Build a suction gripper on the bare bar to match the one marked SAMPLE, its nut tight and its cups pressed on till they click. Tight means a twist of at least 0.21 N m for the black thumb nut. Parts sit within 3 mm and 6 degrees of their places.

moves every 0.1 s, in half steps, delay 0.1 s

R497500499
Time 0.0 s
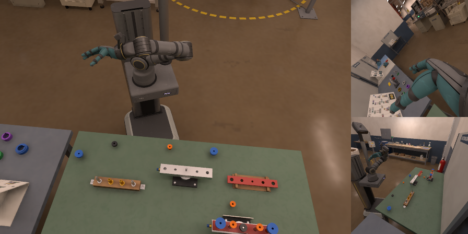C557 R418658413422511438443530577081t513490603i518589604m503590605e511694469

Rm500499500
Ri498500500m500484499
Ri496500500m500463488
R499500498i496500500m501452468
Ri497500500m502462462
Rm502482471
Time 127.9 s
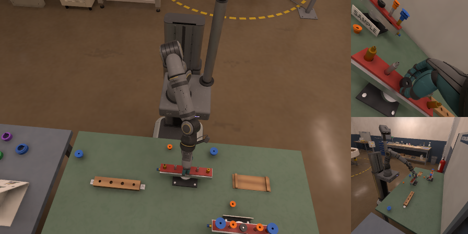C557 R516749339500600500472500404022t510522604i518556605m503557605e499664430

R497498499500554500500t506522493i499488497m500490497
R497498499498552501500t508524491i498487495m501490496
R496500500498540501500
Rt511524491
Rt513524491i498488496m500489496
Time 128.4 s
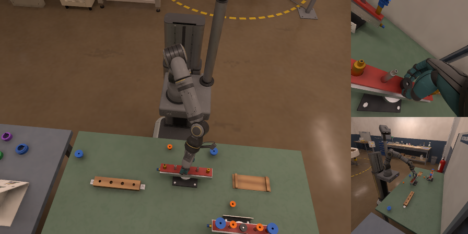C557 R517749339500600500445500416021t506522603i519555604m504557605e501665426

hold
Rt514525491
hold
Rt512519494i499491497m500492497
Rt504507499i499497499m500497499
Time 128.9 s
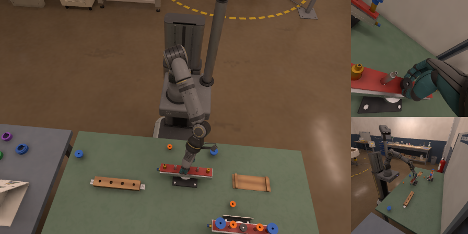C557 R517749339500600499444499417022t507522603i519555604m503557605e501665426

Rt499500500i500501500m500501500
Rt499499500m500501500
Rt500499500i500502500m500502500
Rt500498500i500502500m500503500
Rt501494500i500505500m500505500
Rt504494500i499506500
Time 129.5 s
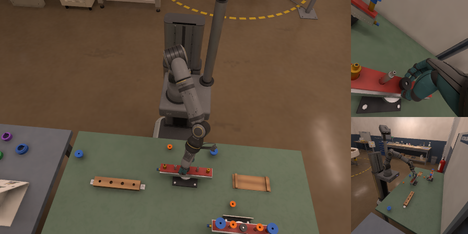C557 R516749339500600500443500418028t506519604i519558604m503560605e501665426

R500498500t505496501i499504501
hold
Rt503500501
Rt502501500
hold
hold
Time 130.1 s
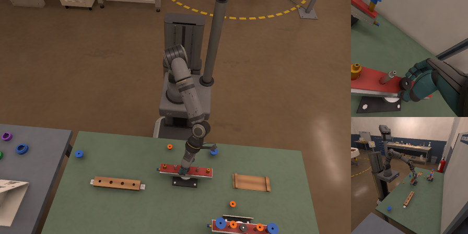C557 R516748339500600500443500418036t512515604i518563605m503563605e501665426

R499484498
R499464498
R497436499
R498418501
R498420501
R500430500
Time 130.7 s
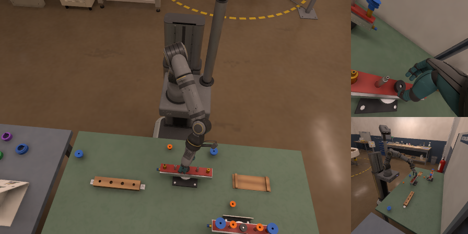C557 R516740339500600499443499418036t512515604i518563605m503563605e502663431

R500454500
hold
hold
hold
hold
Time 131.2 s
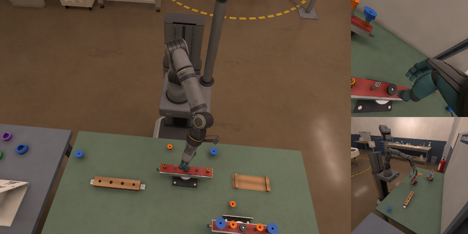C557 R516732339500600500443500418036t512515604i518563605m503563605e503662433

R497500499
hold
Rt500497501i499504501m500497498
Rt500489501i498512501m500485490
Rt500481500i496520500m501475473
Rt501478498i496520498m502478465
Rt501483498i497515497m502487471
hold
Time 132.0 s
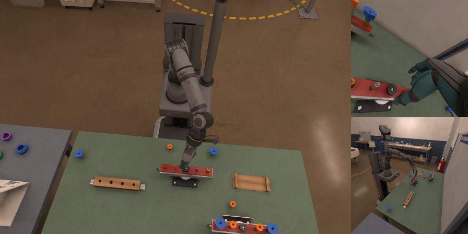C557 R516732339500600500443500418053t513496605i514585605m505538575e502662432

Rt500496499i499503499m500498494
Rm500500495
R494500502t500506501i500497501
R477504507496508500500t500512501i500492501
R453510512491518499500t500516501i500489501
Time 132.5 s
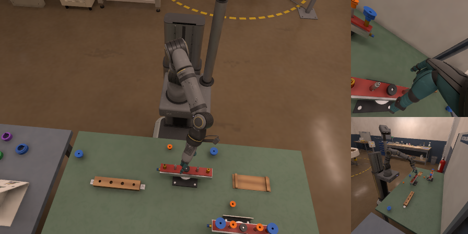C557 R516732339500600499443499418054t513495604i513586605m505536563e503662433

R425518518485530499500t500513500i500488500
R404524524478538500500t500503500i500491500
R390526527474542499500t500508500i500491500m500500499
R386528531472546500500t500503500i500497500m500500499
R384528532472546500500t500507500i500495500
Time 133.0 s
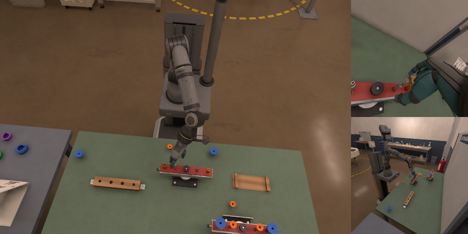C557 R499737343499599486426490434033t513508605i513570605m505537562e504660439

R384530532474548499500t501515498i501486499m500500498
R381530531474548499500t500503500i500495500m500500501
R381530531474548499500t499497500i499503500m500500501
R383530530472546500500
R383530530472546500500
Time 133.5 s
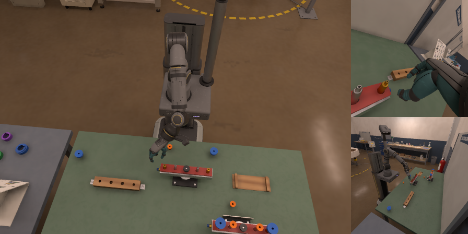C557 R479742348493596472410481460026t513513604i513566605m505536562e502660440

R383530530472546500500
R383530530472548500500t500499500
R383530530472548500500
R385530529472548500500
R385532529472548500500
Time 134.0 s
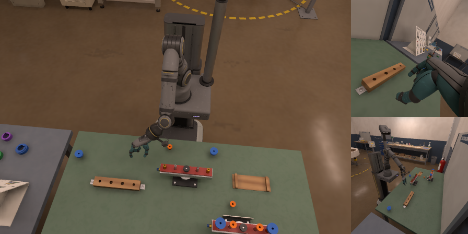C557 R454748354481589458403477496031t512509604i512570605m505537562e497661436

R385532529472548500500
R385532529472548500500e448526466
R385530529472546500500
R384530527472546500500
R384530527472548500500
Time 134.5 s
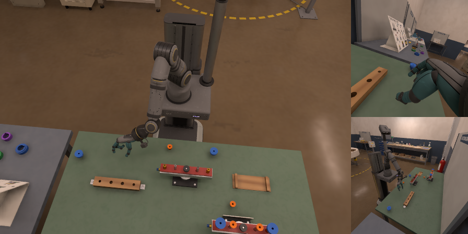C557 R432753360467580450407480530031t512509604i512570605m505537562e488666429

R384532527472548500500
R385530529472548500500
R385532529472546500500
R385530529472546500500
R386530527472546500500
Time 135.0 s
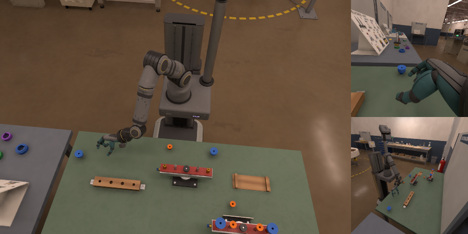C557 R412758365453572449419487557031t512509604i512570605m505537562e478674423

R388530526474546499500
R402526523477542500500
R418522521480534499500
R446514515487522501500
R471508507492512501500
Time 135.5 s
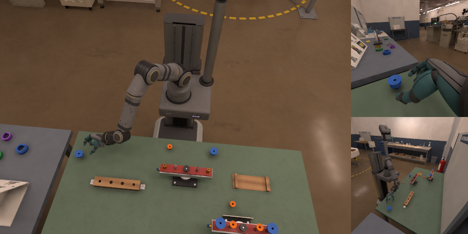C557 R392763369439564453438498578031t512509604i512570605m505537562e470683420

R488502502
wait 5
R502500499
hold
hold
R493508492
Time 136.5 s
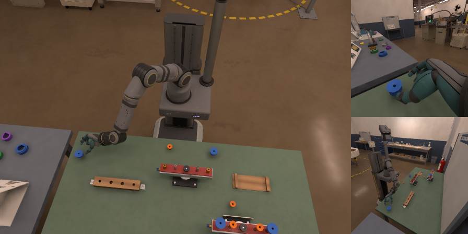C557 R390764370437563454440500580031t512509604i512570605m505537562e469684419

R483518485
R475526480
R472530477t500503500i500497500
R472530477t500505500i500495500
R472528477t500505500
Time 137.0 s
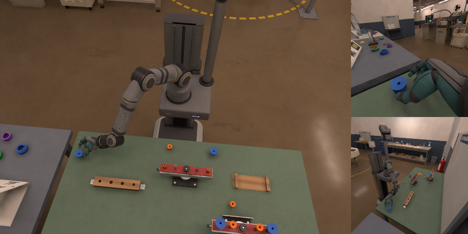C557 R386768367437563454441500580028t513511604i512568605m505537562e466690417

R479522484500500500500t500505500i500495500
R488512490t500504500i500495500
Rt500504500i500495500
Rt500504500i500495500
Rt500502500i500497500
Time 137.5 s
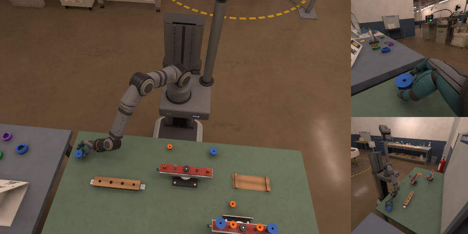C557 R383771365437563454441500580021t513516605i512562605m505536562e465694415

Rt500507499i501493499m500500498
Rt501512497i502488497m500500497
hold
R500500500t501513497i501487497m500500497
Rm500500497
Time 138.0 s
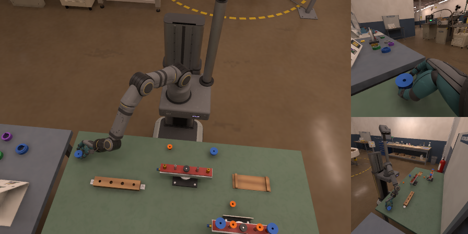C557 R383771365438563454441500580017t513518604i513560605m505537559e465694415

R500496500
R502476499m500500497
R508454499500498500500
R538440494500490500500
R572436487500480500500m500500498
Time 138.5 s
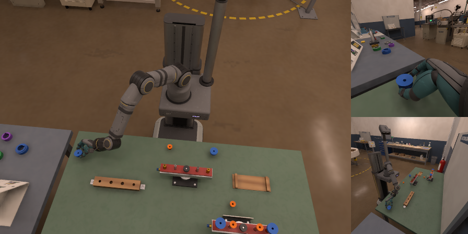C557 R384766365438563453440500580016t513520604i512559605m505537555e466691417

R605442479500472500500
R626448477500466500500e556420534
R636454475500464500500m500501499e557424538
R640456474502462499500
R642456473502462499500
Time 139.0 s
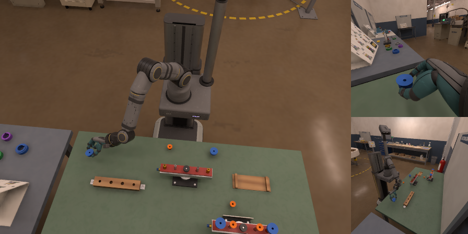C557 R407756360449563441425500566015t513520604i512558605m505537553e477676423

R642456473502462499500
R642458473500462500500
R642458473500460500500
R641458471500460500500
R641456471500460500500
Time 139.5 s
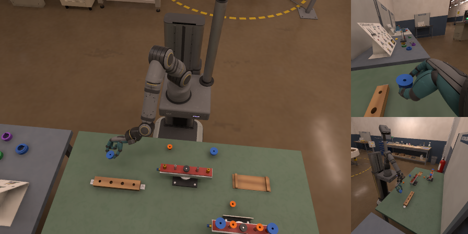C557 R437747353467563429409500542015t513520604i512558605m505538553e489666430

R641456471500462500500
R639456472500462500500
R639456472502462499500
R639458472501462497500
R639458472501460497500
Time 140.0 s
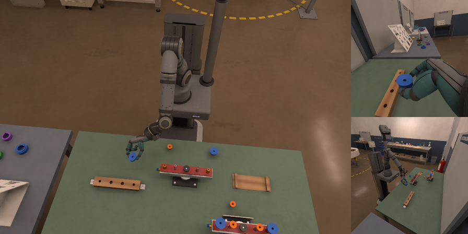C557 R464739348486563424402500518015t513520604i512558605m505538553e499660438

R639458472500462500500
R637458471500462500500
R627466475500464500500
R599490479500472500500
R565514486500480500500
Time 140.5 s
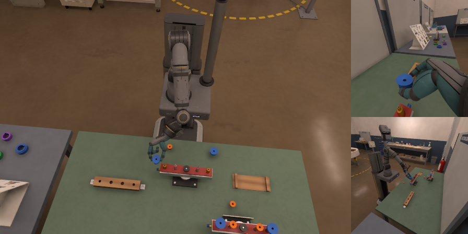C557 R489733343503563422400500496015t513520604i512558605m505538553e506658444

R533522492
hold
hold
hold
hold
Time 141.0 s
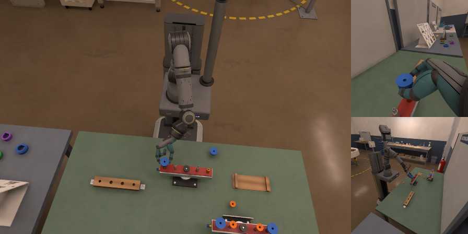C557 R492736342505563423400500493018t513518604i512560605m505538553e505659441

hold
hold
R497500499
R496502500
hold
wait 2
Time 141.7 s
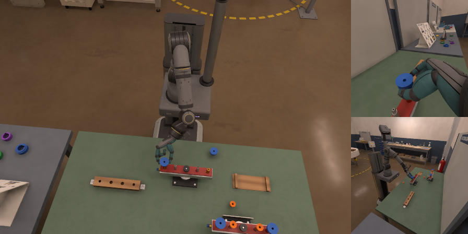C557 R491736342505563423400500493020t513517604i512561605m505538553e505659441

hold
R501502502496500500500
R501504504491500499500
R501508504491500499500t500512498m500500499
R501510502
R498512501
R497514499
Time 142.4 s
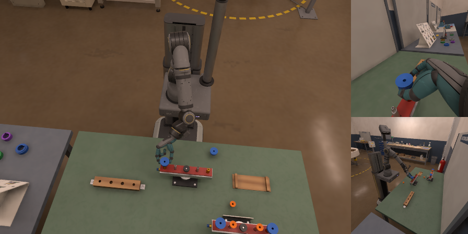C557 R492737342506560420400500493020t512517604i512561605m505538552e505659440

R497514499
R499514498
R500510500
R500506500
hold
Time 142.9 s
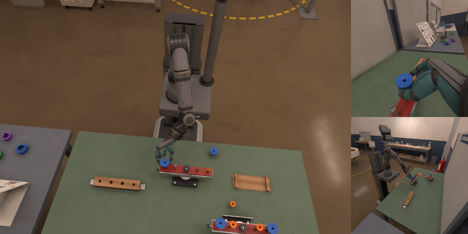C557 R491740342506560420400500493020t512517604i512561605m505538552e504660439

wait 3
R498500501t501510498i502490498
Rt500503500i501497500
R499500503t500499500i500501500
Rt499499500i499501500
Rt499498500i499502500
Rt500498500i500502500
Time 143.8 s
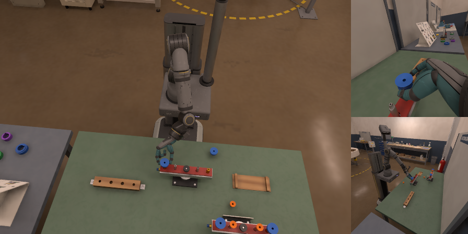C557 R491740343506560420400500493022t512515605i512563605m505538552e504660439

R497490499t500494500i500506500m500500502
R499478498t500494500i500506500m500499505
R497466499i500505500m500498506
R497462499t501505500i501496500m500499508
R497468499t501512500i501489500
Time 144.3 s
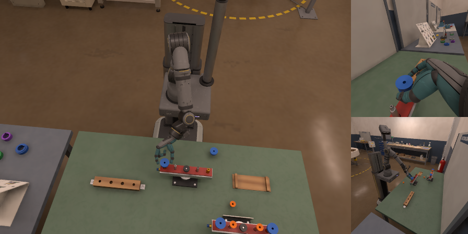C557 R491737343506560420400500493031t512509605i512569605m505536557e505659442

Rt501513500i501488500
Rt500502500i500498500
R499496498t500507499i501493499m500501500
Rt500503500i500496500m500500501
Rt500504500i500495500
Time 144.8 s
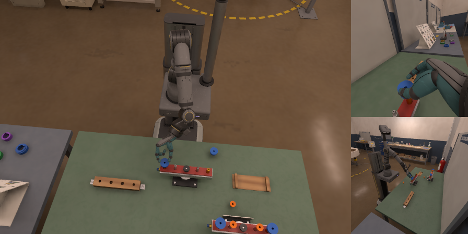C557 R491733343506560420400500493014t513521604i513558605m505536562e506658444

Rt500502500i500498500
Rt500509498i501491498m500500498
Rt500502499i500498499m500501500
Rt500499500i500501500
Ri499504501m500500501
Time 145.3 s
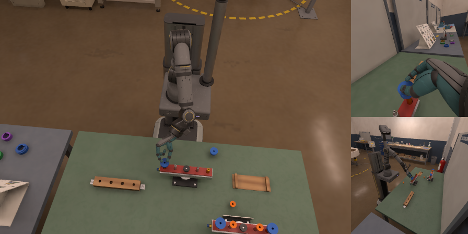C557 R491733343506560420400500493004t513528603i514551604m505536562e506658444

hold
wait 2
R498510501
R498518501
R498524501
R500524500
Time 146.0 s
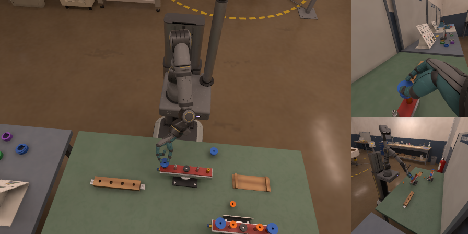C557 R491735343505559420400499493009t514524604i513554605m506536563e506659443

hold
Rt497500500i499501500
hold
hold
R501508497t497505499i499495499m500500499
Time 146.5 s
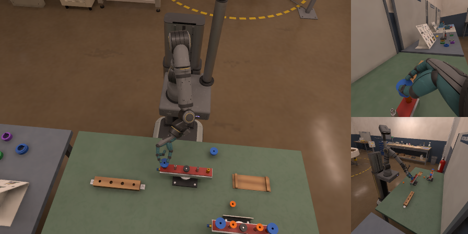C557 R491735343505559419400499493008t516525604i514555605m506536562e505659442

R501502497t497507498i500493498m500500498
R499494498t497501499i499498499
R501490497t498489501i499508500m499500500
R500488496t498480501i499517501m500500501
R500488494t499482501i499517501
Rm500500501
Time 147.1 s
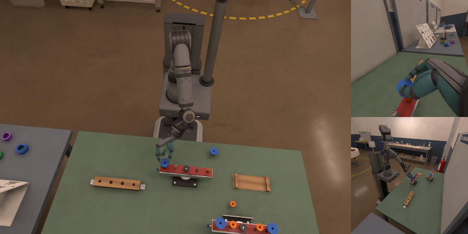C557 R491734343506560420400500493021t513516604i513563605m505536562e506659443

R499496496
hold
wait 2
R499502498
R499512498
R499526498
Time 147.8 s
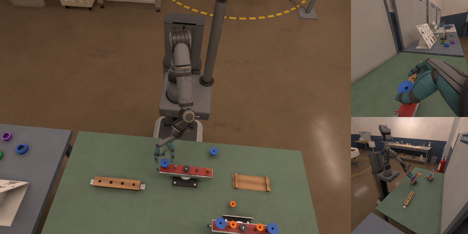C557 R491734342506560420400500493032t513508604i513570605m505536562e506659443

R498534501
R498536501t500504500i500497500
R498528501t500506500i500495500
R499518498
Rt500505500i500495500
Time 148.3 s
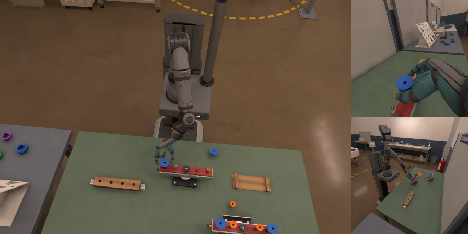C557 R491739342506560420400500493027t513512604i513567605m505536562e504660438

Rt500504500i500495500
Rt500504500i500495500
Ri500495500
Rt500502500i500497500
Rt500508499i501491498m500500498
R498498501t501515497i502485496m500500497
Rt501516497i502484496
R500494500t501517496i502484496m500500497
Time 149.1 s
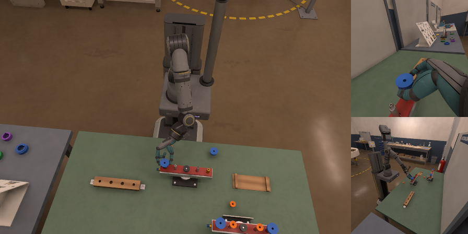C557 R491740342506560420400500493020t513516604i513561605m505536560e504660438

R500492500m500500497
hold
R498492501m500500497
hold
hold
Rm500500498
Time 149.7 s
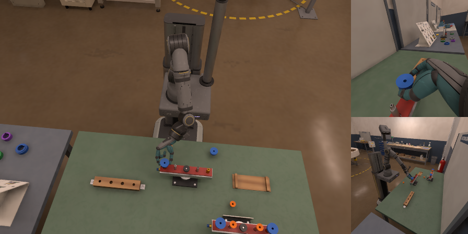C557 R491740342506560420400500493019t512517604i512561605m505536555e504660439

hold
Rt503513498i502488498
Rt501504499i501496499m500500501
R499494503t500499500i500501500
Rt500499500i500501500
Rt501499500i500502500
Rt501498500i500502500
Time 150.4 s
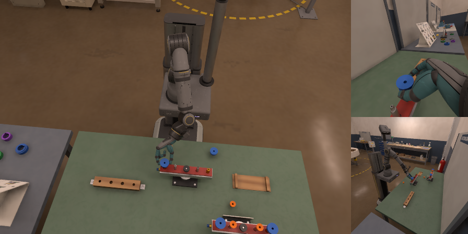C557 R491739342505559420400500493023t511514604i512563605m505537555e504660439

Rt501495500i500505500m500500501
Rt501494500i500506500m500500504
Rt501496500m500500505
R499498503m500500505
R498488516i501501500m500500504
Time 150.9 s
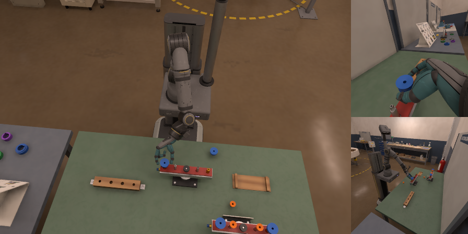C557 R491739342506560420400500493031t512509604i512569605m505536559e504659439

R496478534t500504500i500498500
R501482558502508499500t500506500i500495500
R506496577504520499500i500495500
R513524585506532498500t500504500i500495500
R520550585509542496500t501504500i501496500
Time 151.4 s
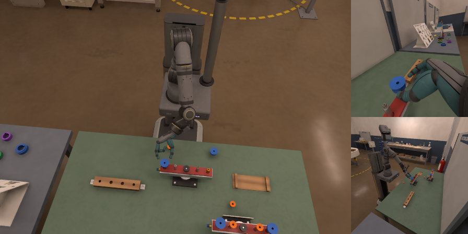C557 R492737351502560420400500498024t513514604i512565605m505536562e509658448

R523568583512548498500t500501500i500498500
R525576582512550498500t500504499i500495499
R525578582512550498500t500499500i499500500e482522415
R525578582512552498500i500501500e482530404
R526578580512552498500
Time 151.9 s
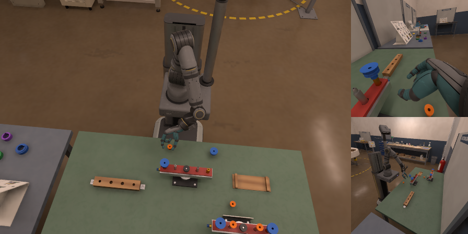C557 R496749367480565427404501527019t513517604i512562605m505536562e507660437

R526578578512552498500
R525570570512546498500
R519560561510538498500
R511540541508526499500
R505524524
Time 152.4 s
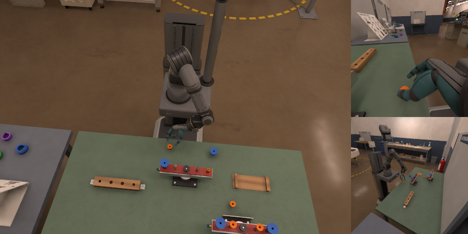C557 R500763381461570440416500555022t513516604i513563605m505536562e506668421

R502510510502506499500
hold
hold
hold
R495508491
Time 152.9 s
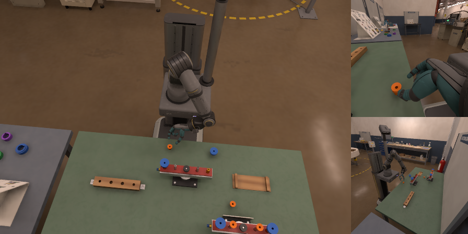C557 R500765383458571443419500558022t513516604i513563605m505536562e506669420

R489516483
R484526476
R482530475t500503500i500497500
R482530475t500505500i500495500
R482528477
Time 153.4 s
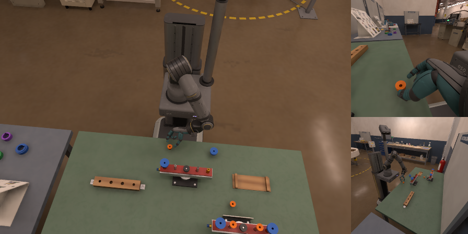C557 R498770379458571443419500559018t513518604i513560605m505536562e505672415

R487520483t500505500i500495500
Rt500504500i500495500
Rt500504500i500495500
Rt500499500i500495500
R499500498t500503499i501496499
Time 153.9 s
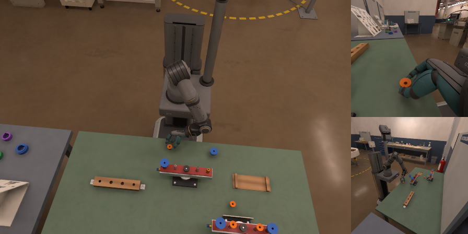C557 R496771377458571443419500558012t513522605i513556606m505536562e504674413

Rt500508498i501492498m500500498
Rt501514496i502490496m500500497
Ri501490497
Rt501513497i501489497m500500497
Rm500500497
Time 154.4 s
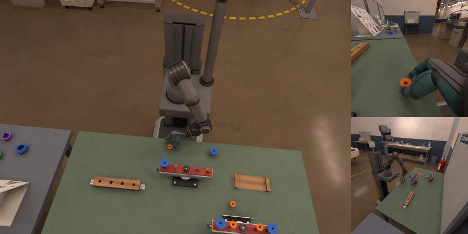C557 R497772377459571443419500558009t513524604i513554605m505536559e504674413

hold
Rt501510497m500500497
hold
R500498500
Rm500500498
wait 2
R499480498t500509498m500501499
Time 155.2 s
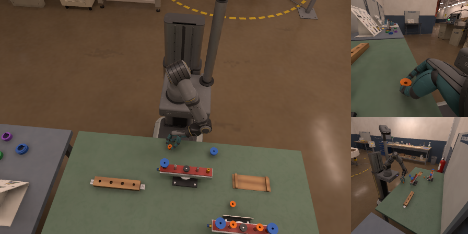C557 R497771377459571443419500558007t513525604i513553605m505537554e505674413

R500458496
R502434478500502500500
R508418458500504500500
R513408433500506500500
R516404414500508500500
